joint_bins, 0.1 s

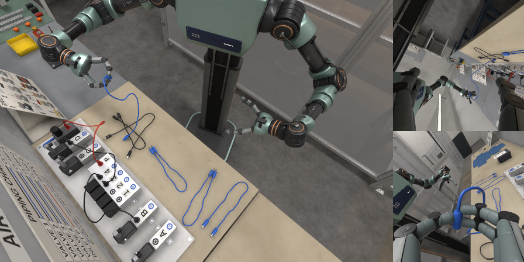R joints 5 65 96 139 -89 44, 419 -303 1179, -4 96 -29, 81 -14 -57, 6, tips 0 -13 128, 12 10 131, -12 9 132. L joints -14 51 116 -62 86 27, 302 187 1062, -23 -91 -35, 93 -10 -36, 126, tips 0 75 145, 12 -74 147, -12 -74 147. Torso joints 803. Base. Camera 833 212 1780, -48 -18 -86, -39 92 2

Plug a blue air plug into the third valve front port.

126 118 127 119 143 114 0 128 128 128 128 128 128 128 128 128 128 128 128 128 128 128 255 128 128 128 128 128 128 128 128 128 128 128 128 128
